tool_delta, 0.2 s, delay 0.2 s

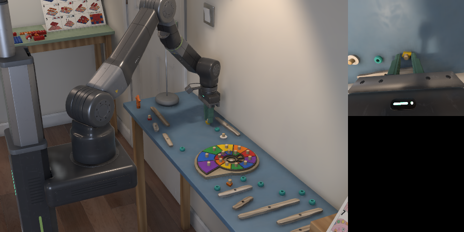R 130 957 1942, 0 100 0, -37 0 93, 26. Base. Camera 981, -1 44 90, 100 2 0

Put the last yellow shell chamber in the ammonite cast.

R500500500500500500474 B500500500
